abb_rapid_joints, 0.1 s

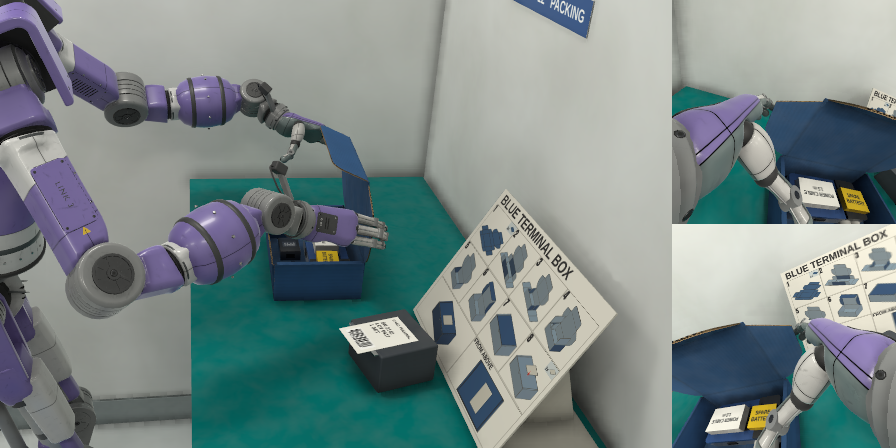R joints 30 37 -27 100 33 -38 78, 559 -150 1001, 36 74 -57, 90 -45 0, 96, tips 15 -35 107, 21 128 108, 4 129 109, -12 129 106. L joints 51 28 -22 57 86 -50 7, 625 175 1000, 6 -82 -57, -100 -7 0, 96, tips 15 35 107, 22 -129 108, 4 -129 109, -12 -129 106. Torso joints 529. Base. Camera 97 -1344 1646, 32 84 -45, 94 -33 6
T_ROB_R: MoveAbsJ [30.0,37.1,-26.9,99.6,32.6,-37.9,78.0], vmax, fine, tool0;
T_ROB_R: g_MoveTo 96.0;
T_ROB_R: Set_thumb [15.3,-35.0,107.3];
T_ROB_R: Set_index [21.2,128.2,108.5];
T_ROB_R: Set_middle [4.0,128.5,109.4];
T_ROB_R: Set_ring [-12.2,129.4,105.8];
T_ROB_L: MoveAbsJ [51.2,27.7,-22.3,57.4,85.7,-49.8,7.2], vmax, fine, tool0;
T_ROB_L: g_MoveTo 96.0;
T_ROB_L: Set_thumb [15.2,35.0,107.5];
T_ROB_L: Set_index [21.6,-128.8,107.7];
T_ROB_L: Set_middle [3.7,-128.7,109.4];
T_ROB_L: Set_ring [-12.3,-129.0,106.1];
Set_torso [529.4];
Set_base [0.0,0.0,0.0];

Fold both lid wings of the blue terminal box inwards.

T_ROB_R: MoveAbsJ [29.7,36.4,-26.9,99.8,31.6,-38.2,78.3], vmax, fine, tool0;
T_ROB_R: Set_thumb [15.2,-34.7,107.6];
T_ROB_R: Set_index [21.1,128.2,108.5];
T_ROB_R: Set_middle [4.0,128.6,109.4];
T_ROB_R: Set_ring [-12.7,128.8,106.4];
T_ROB_L: MoveAbsJ [49.8,28.4,-22.4,59.9,85.2,-49.4,8.7], vmax, fine, tool0;
T_ROB_L: Set_thumb [14.6,35.0,107.4];
T_ROB_L: Set_index [21.5,-128.7,107.8];
T_ROB_L: Set_ring [-12.2,-129.1,106.0];
Set_base [0.2,0.1,0.0];
